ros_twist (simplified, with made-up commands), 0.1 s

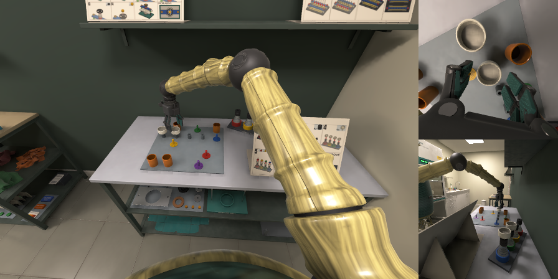R 935 17 104, 0 0 -100, 55 -83 0, 72. Base. Head -13 40. Camera 133 -19 643, 75 -17 -64, -22 -98 0

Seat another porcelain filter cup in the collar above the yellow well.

twist: {linear: {x: 0.006, y: -0.001, z: -0.037}, angular: {x: 0.00, y: 0.00, z: 0.00}}
gripper: {position: 0.072}
cmd_vel: {linear: {x: 0.000, y: 0.000}, angular: {z: 0.00}}
head: {pan: 0.00, tilt: 0.00}
